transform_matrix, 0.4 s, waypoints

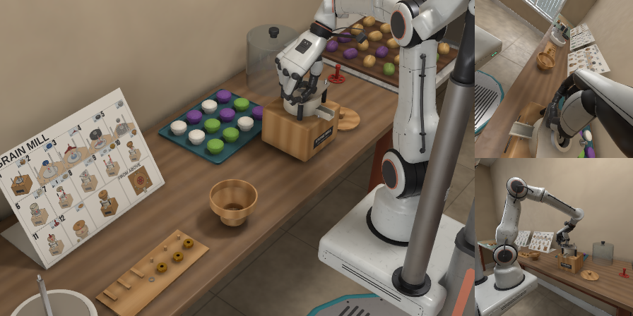R 474 -114 192, 1 0 -100, 16 99 0, 0, tips 24 52 154, 26 80 156, 10 63 91, -14 60 81, -32 58 74. Base. Camera -419 1211 1275, 50 -59 -63, -76 -65 1
matrix: -0.987 0.161 0.008 0.474 0.161 0.987 0.002 -0.114 -0.008 0.003 -1.000 0.192; gripper: 0.000; thumb: 0.024 0.052 0.154; index: 0.026 0.080 0.156; middle: 0.010 0.063 0.091; ring: -0.014 0.060 0.081; little: -0.032 0.058 0.074
base: 0.000 0.000 0.000

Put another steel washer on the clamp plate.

matrix: -0.987 0.161 0.008 0.474 0.161 0.987 0.001 -0.114 -0.008 0.003 -1.000 0.192; gripper: 0.004; thumb: 0.024 0.048 0.154; index: 0.025 0.085 0.156; ring: -0.014 0.061 0.082; little: -0.031 0.058 0.074
